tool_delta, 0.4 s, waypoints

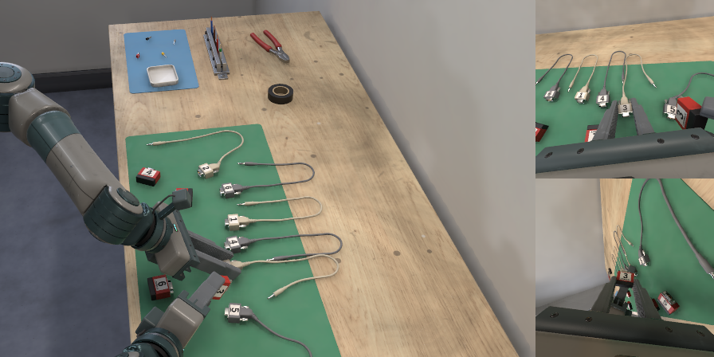R -62 824 664, 31 36 88, -46 87 -19, 39. L -36 889 779, 66 71 26, 36 1 -93, 30. Camera 908, 3 66 75, 100 -4 0

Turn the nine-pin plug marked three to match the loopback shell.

R500500500500500500490 L518499482496499493470
